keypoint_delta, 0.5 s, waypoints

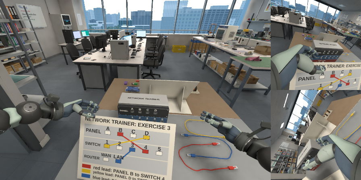R 287 339 349, -84 -17 52, 42 42 81, 81, tips 13 -10 103, 18 89 104, 3 90 105, -11 90 102. L -169 325 365, 88 47 -1, 4 -11 -99, 42, tips 13 -13 104, 18 -67 106, 3 -68 105, -10 -69 102. Base. Camera 1516, 0 52 85, 100 0 0

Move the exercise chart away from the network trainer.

R501500500500501501499501501 L625485577418538409438580406t500502500i500499500m500500500r500500500
